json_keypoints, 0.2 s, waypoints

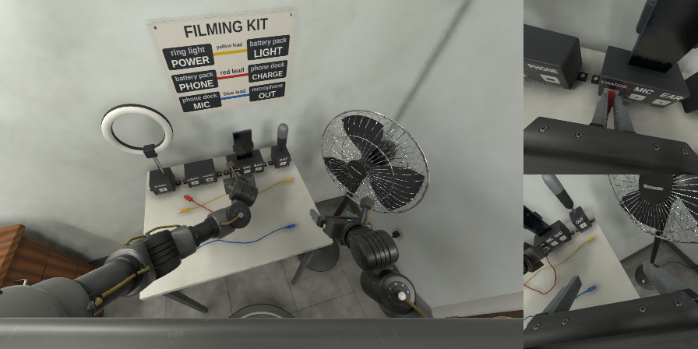R 433 -218 138, 74 11 -66, 1 -99 -15, 110. L 652 103 41, 77 22 -60, 27 -96 0, 12. Base. Head 0 52. Camera 125 0 740, 61 0 -79, 0 -100 0
{"right": {"points": [343.7, -230.7, 217.0, 432.1, -153.3, 147.6, 433.9, -281.8, 128.2]}, "left": {"points": [559.5, 77.5, 113.4, 655.9, 88.1, 41.0, 647.4, 118.7, 41.1]}, "base": [0.0, 0.0, 0.000], "head": [0.001, 0.913]}

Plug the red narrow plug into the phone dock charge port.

{"right": {"points": [343.4, -230.9, 217.1, 431.8, -153.4, 147.7, 433.6, -282.0, 128.2]}, "left": {"points": [557.6, 76.4, 113.3, 656.9, 76.5, 40.8, 642.5, 128.2, 41.0]}, "base": [-0.3, 0.0, 0.000]}
